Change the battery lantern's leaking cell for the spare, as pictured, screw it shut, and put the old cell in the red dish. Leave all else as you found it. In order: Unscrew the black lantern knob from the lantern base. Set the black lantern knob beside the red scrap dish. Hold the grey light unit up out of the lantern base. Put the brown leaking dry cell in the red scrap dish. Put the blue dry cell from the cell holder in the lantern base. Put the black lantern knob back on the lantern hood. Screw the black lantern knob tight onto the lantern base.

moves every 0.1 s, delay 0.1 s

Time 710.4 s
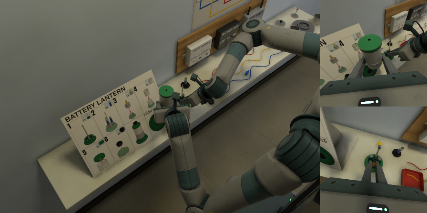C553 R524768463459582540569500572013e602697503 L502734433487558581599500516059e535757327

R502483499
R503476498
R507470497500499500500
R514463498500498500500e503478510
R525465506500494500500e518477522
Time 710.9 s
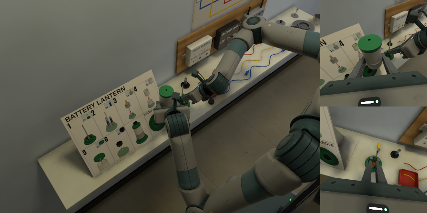C553 R527757462458582539568500573013e601692505 L502734433487557581599500516059e535757327

R538476521500488500500e542477538
R548488535500483500500e566481549
R554496544500480500500e583482552
R556499547499480500500e594481549
R556500546499479499500
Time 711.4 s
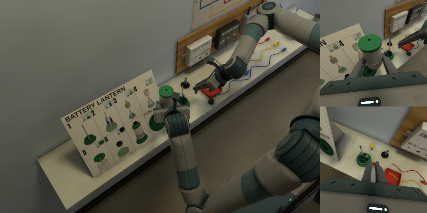C553 R545753477450582528549500587013e626684522 L502734434487557581599500516059e535758328

R554504544500480499500
R551512540500481500500
R541520531500485500500e577498513
R526525520e547505505
R512522509e519506501
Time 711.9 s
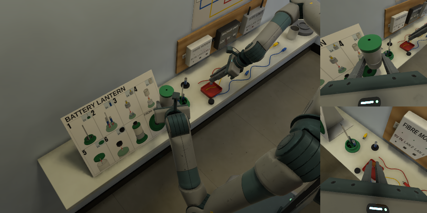C553 R561758490445582517530500596013e660681532 L502733434487558581599500516059e535758328

hold
R501506499
R501501499
hold
hold
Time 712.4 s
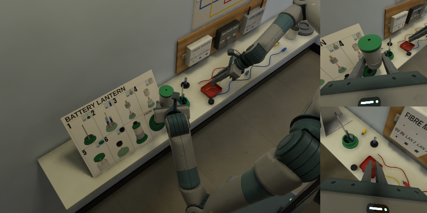C553 R562762490445582516529500596013e662682531 L502734434487558581599500516059e535758328

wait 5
R500499499
hold
hold
R500506497
R499514496
R499519495500499500500
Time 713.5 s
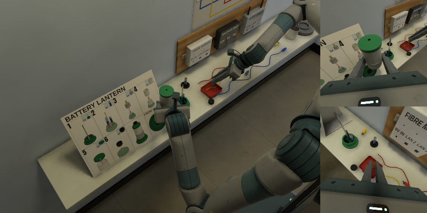C553 R562763490445582516529500596013e661684531 L502734434487558581599500516059e535758328

R499519496
R499515497
R500510498
R500506499
R501502500501500501523
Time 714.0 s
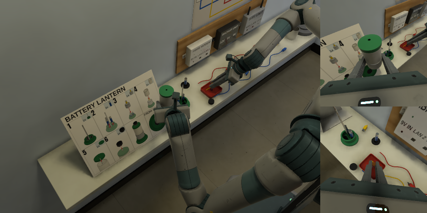C553 R561770489445582516528500596013e660688530 L502734434487558581599500516059e535758328

hold
hold
R501499499500500500500
R501498499
R504493498
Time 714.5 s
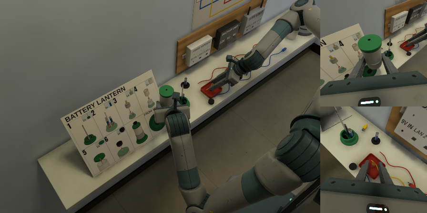C553 R562770489445582516528500596036e661689530 L502734434487558581599500516059e535758328

R507484497e503488503
R511472496e506481504
R508463496e504474505
R489468502500499500500
R466478509500498500500
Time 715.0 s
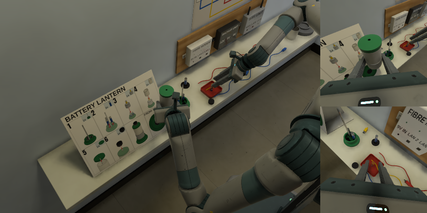C553 R564760489444581516528500596036e662682532 L502733434487558581599500516059e535757328

R446490515500497499500
R437495517e453490495
R438497517500497500500e455489494
R445497514500498501503
R460497511500498501500
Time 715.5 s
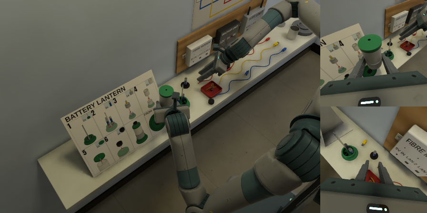C553 R541758495445582514524500597039e646677530 L502734434487558581599500516059e535757328

R475498506
hold
R496499501
hold
hold
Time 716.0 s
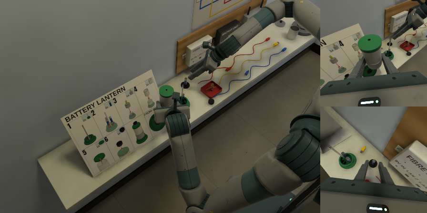C553 R534758497444582513523500597039e642677529 L502734434487558581599500516059e535757328

hold
R497506500500500500495
R492513502500500500491
R488521503
R487524504
R488523503e486513494
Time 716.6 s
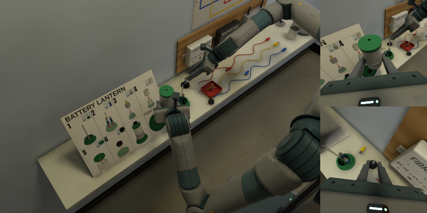C553 R531764498444582513523500597030e639681528 L502734434487558581599500516059e535757327

R489519502
R492514502
R495510501
R497505500
hold
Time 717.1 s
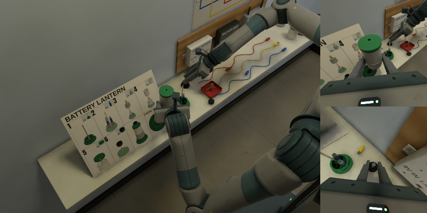C553 R527770499444582513523500597030e636684526 L502734434487558581599500516059e535758328

hold
hold
R501499499501501500477
hold
hold
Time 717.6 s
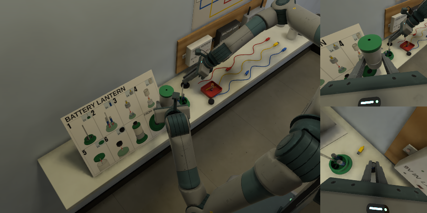C553 R527770499444582514524500597013e636684526 L502734434487558581599500516059e535758328

R501499500500500500500
R501496500
R501491500
R501482499
R501474499
R501464495500501500500e497478502
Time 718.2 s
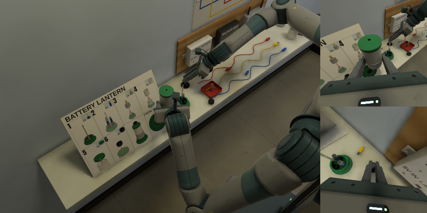C553 R527767499444582514524500597013e636682527 L502734434487558581599500516059e535758328

R501456486500504500500e493475501
R501457472500510500500e481480496
R502470455500516500500e464495487
R502484442500520500500e450507479
R502494435500523500500e438514470
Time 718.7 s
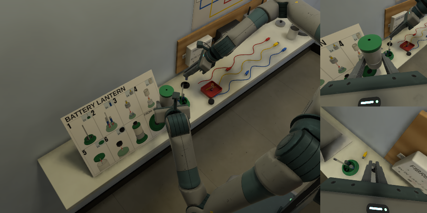C553 R528753490446582520535500594013e628677524 L502733434487558581599500516059e535758328

R502498433500524500500
R503498433500524500500
R501501442500522500500
R494504460501519500500
R489506481501513500500
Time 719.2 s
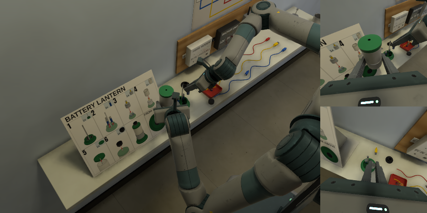C553 R527753463456582537564500577013e603684509 L502734433487558581599500516059e535757328

R489505496500507500500
R493503503
hold
hold
hold
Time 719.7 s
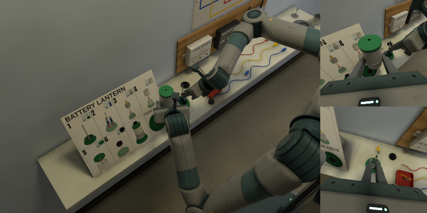C553 R524754463459582540569500572013e599686505 L502734434487558581599500516059e535758328

hold
R501499500
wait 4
R502499500
hold
hold
R501505502500501500500
R501512503
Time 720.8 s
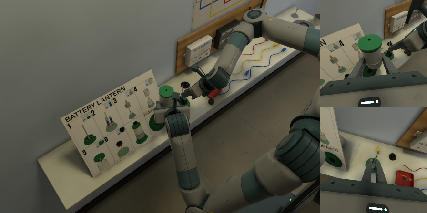C553 R524755463459582540569500572013e600687505 L502734433487558581599500516059e535757328

R500518503e501510498
R500519502e501510498
R500517501500500501500e501507499
R502515500e501508498
R502512500e501508498
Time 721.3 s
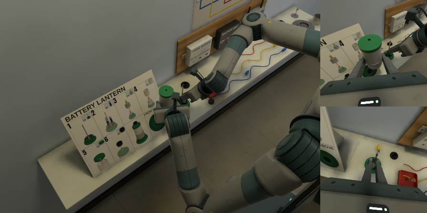C553 R524762464459582540570500572013e600690504 L502734433487557581599500516059e535758328

R502510500
R501511500
R501512500
R502511500
R502509500
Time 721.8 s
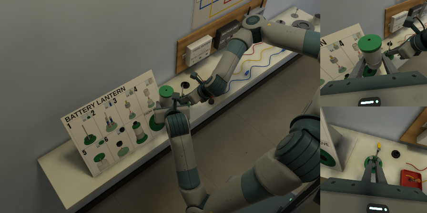C553 R524767464458582540569500572013e600693504 L502734433487558581599500516059e535757328

hold
hold
hold
R501500500500500500517
hold
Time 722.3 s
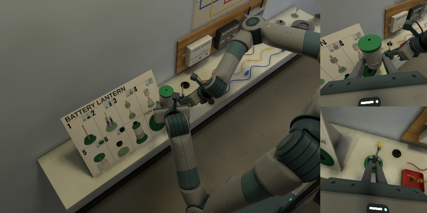C553 R524768464458582540569500572013e601694504 L502734433487557581599500516059e535757328

hold
hold
R502497499
R504491497
R508483494500500500504
R515472492499502499500
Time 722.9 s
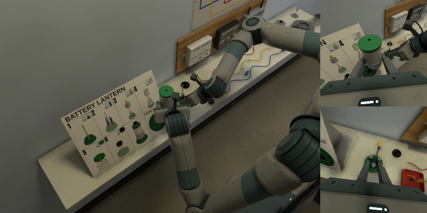C553 R524767463458582540569500572034e601694504 L502734433487557581599500516059e535757328

R522466490497504498504
R530471496493509496500e508488511
R536482503489513494503e516492516
R540493510486516493500
R541500512485518492504 L502499502
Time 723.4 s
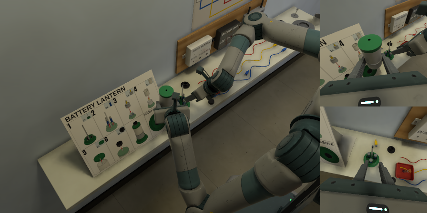C553 R536757462467588536578503563041e604690508 L502734433487557581599500516059e535758328

R541502513484519492500 L505499506
R540503512484519491503 L508499512
R539503512484519491500 L515499524
R538504511484518491503 L521499536
R534507510484518492500 L527499546e510505546
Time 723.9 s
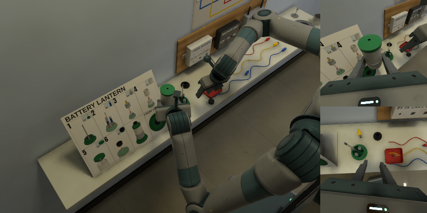C553 R550759466484596523590505542051e617693516 L504734438487558581599500516059e536758333

R529512508484518492504 L530498551e513504551
R522518504485518492500 L531498553e515503552
R515521501487516493500 L531498552e515501550
R509518499490512494500 L529499548
R505512499 L525499542
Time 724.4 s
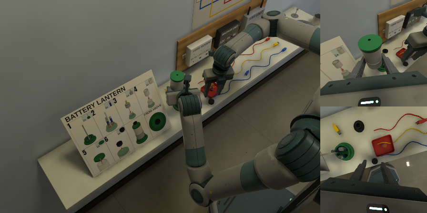C553 R559765469498600505598501519055e627699519 L516734459487558581599500516059e542759353

R502506499497504498500 L519499530
L512498518
L506498508
hold
hold
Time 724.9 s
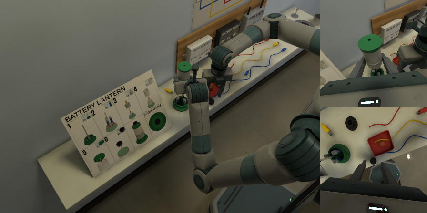C553 R560767469501600500599499514055e628700519 L522734469487558581599500516059e544759360

hold
hold
R501505499500499501496 L502506499
R501512498500499501492 L502513499
R501518498 L502523498
R500520498 L501528499
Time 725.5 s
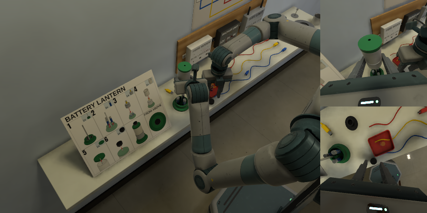C553 R560769469500600500599500514047e629702518 L522736469487558581599500516059e546760358

R500520499500500501500 L500528498
R500518499500500501497e502507498 L500524499
R501515499 L500521498
R500510499 L500522499e512507490
R501506499 L500530499
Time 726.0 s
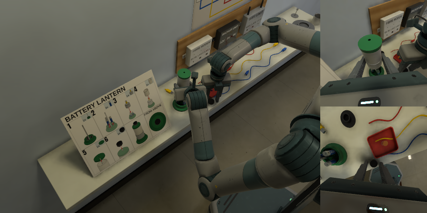C553 R560777468499600500599501514044e629705517 L522747469487558581599500516059e550763352

R500502499500500500474 L501537499
L501537499
L501531499
L501524499
R501498499 L501518499
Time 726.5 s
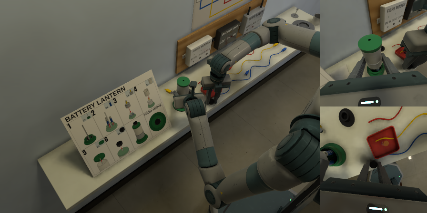C553 R560778468499600500599500514029e629705517 L522760469487557581599500516059e556766346

R501491499 L501515499
R501481499 L501513499
R500466500500498500500 L501510499
R501456500500495500500 L501508499
R501456499500489500500 L501505499
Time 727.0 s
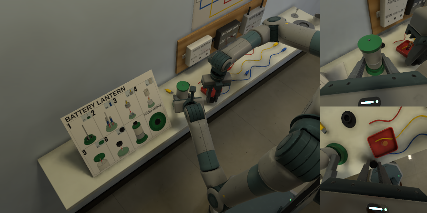C553 R560772468499600500599501515029e629701519 L522766469487558581599500516059e558767344

R501463499500482500500
R501470499500478499500
R501473499500476499500
R500474500500475499500
R501474499500475500500
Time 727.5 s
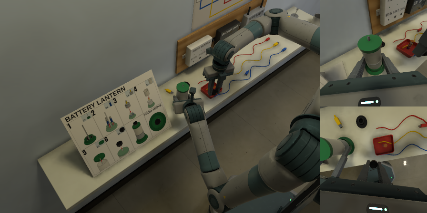C553 R560758468499600500592501540029e627693521 L522767469487557581599500516059e558767344

R500474499500475500500
R501474499500475500500
R500474499500475500500
R501474499500475500500
R501475499500476500500e498481503
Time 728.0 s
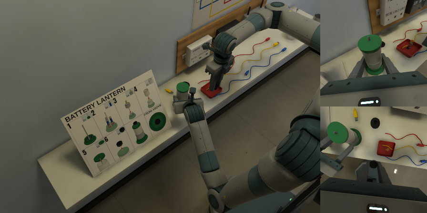C553 R560747468499600500570501572029e626685522 L522767469487557581599500516059e558767344

R501478499500479500500e497481502
R501484499500484499500e498486502
R501489499500490499500
hold
R500497500500498500500
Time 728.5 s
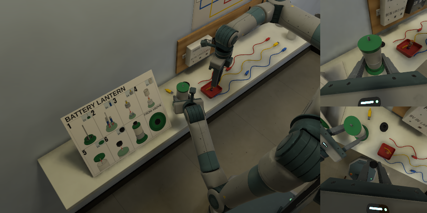C553 R560741468500600500553500585029e625680523 L522767469487557581599500516059e558768344

hold
hold
hold
R501499499
hold
hold
R501499498
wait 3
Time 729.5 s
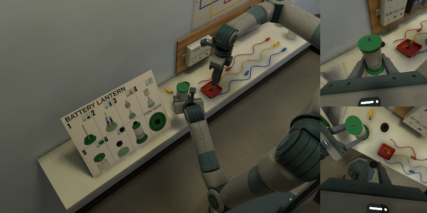C553 R560741468500600500552500585029e625680523 L522767469487557581599500516059e558768344

R495497499500497500500 L501500499500500500521
R488494498500493500500
R477489497500487500500
R467486496500482500500 L500500499500500500503
R460486496500478501500 L500505499
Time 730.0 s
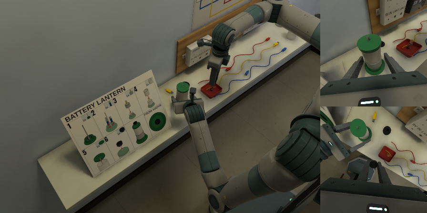C553 R554738468500600499542500591029e620678521 L522768469487558581599500516083e558768344

R456489496500475501500 L500512498
R455493496500474501500 L501516498
R455496495500474501500 L501515498
R455498495501475501500 L501510498
R456499496501475501500 L501505499500500501472
